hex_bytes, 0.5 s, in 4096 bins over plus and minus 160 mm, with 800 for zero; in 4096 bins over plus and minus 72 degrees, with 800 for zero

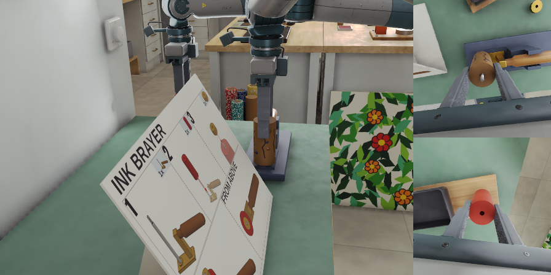R -81 387 1158, 0 100 0, 24 0 97, 47. L 114 370 885, 0 100 0, 24 0 97, 49. Base. Camera 481, -2 40 92, 100 4 0

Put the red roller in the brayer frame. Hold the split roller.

7EA7E86A68048057FFB628018046E9804809801B14800800800
